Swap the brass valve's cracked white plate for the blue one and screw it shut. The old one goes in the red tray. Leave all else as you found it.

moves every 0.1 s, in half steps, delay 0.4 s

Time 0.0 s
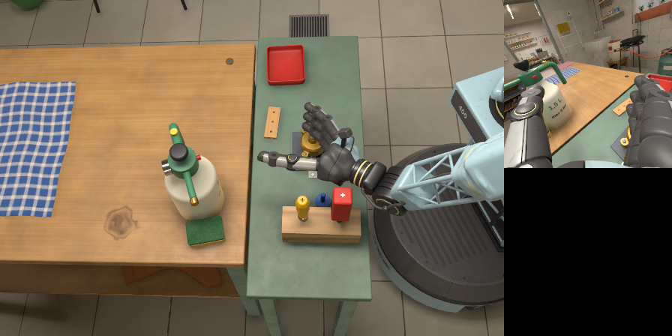C564 R498779405419512557558533575152t500408676i530590678m500590678r470590678e596666340

hold
R501500502496502501500t500503500i500497500m500497500r500497500
R499500503492504501500t500507500i500493500m500493500r500493500
R498502505484506502500t500510500i500490500m500490500r500490500
R499502509476510504500t500511500i500489500m500489500r500489500
R500502511468514505500t500509499i500490499m500490499r500490499
R500502511462518505500t500508499i500490499m500490499r500490499
R500504511456520507500t500506500i500490500m500490500r500490500
R499506509451524507500t500506500i500489500m500489500r500489500
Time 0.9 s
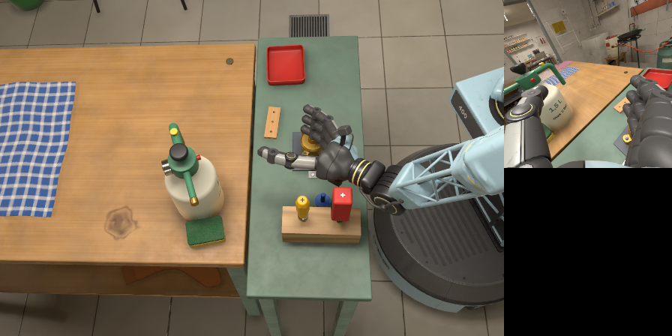C564 R498780407422517560560542568139t500417677i530580679m500580679r470580679e596663344

R498504507450526507500t500507500i500494500m500494500r500494500
R500502506450526507500t500508500i500495500m500495500r500495500
R499504504451528507500t500509499i500496500m500496500r500496500
R499504503453528506500t500499500i500498500m500498500r500498500
R500504500453530506500t500509501i500492500m500492500r500492500
